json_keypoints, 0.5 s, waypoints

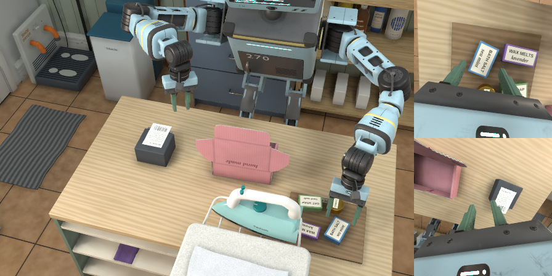R 528 -236 253, 14 1 -99, 53 -85 7, 34. L 714 353 70, 37 -6 -93, -12 -99 1, 73. Base. Camera 1638 224 1363, -65 -22 -73, -28 96 -4
{"right": {"points": [511.4, -236.8, 371.7, 514.2, -212.9, 251.0, 542.7, -259.0, 254.8]}, "left": {"points": [669.2, 359.9, 180.9, 708.1, 307.1, 70.2, 719.6, 399.3, 69.3]}, "base": [0.0, 0.0, 0.000]}

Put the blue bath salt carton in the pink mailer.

{"right": {"points": [511.1, -236.8, 371.6, 513.9, -212.9, 250.9, 542.4, -259.0, 254.7]}, "left": {"points": [683.9, 358.2, 141.3, 723.1, 305.2, 30.7, 734.7, 397.9, 29.8]}}
